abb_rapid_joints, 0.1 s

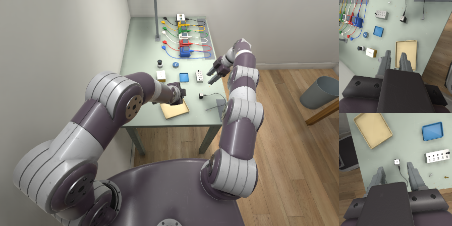R joints 28 75 10 25 -154 -80 66, 594 -361 185, 8 45 -89, 98 -19 -1, 54. L joints -40 16 52 76 14 -6 -72, 478 -157 236, 53 -41 -74, -82 0 -58, 24. Torso joints 718. Camera 10 -15 859, 51 -9 -86, -19 -98 0
T_ROB_R: MoveAbsJ [27.9,74.6,10.2,24.7,-153.7,-80.3,66.4], vmax, fine, tool0;
T_ROB_R: g_MoveTo 54.0;
T_ROB_L: MoveAbsJ [-40.3,15.7,52.4,75.8,14.1,-6.3,-71.9], vmax, fine, tool0;
T_ROB_L: g_MoveTo 23.8;
Set_torso [718.3];

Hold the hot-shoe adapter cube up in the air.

T_ROB_R: MoveAbsJ [27.9,74.1,10.4,24.5,-153.7,-80.7,66.6], vmax, fine, tool0;
T_ROB_L: MoveAbsJ [-40.2,15.3,51.7,76.3,14.7,-5.8,-72.6], vmax, fine, tool0;
Set_torso [691.9];
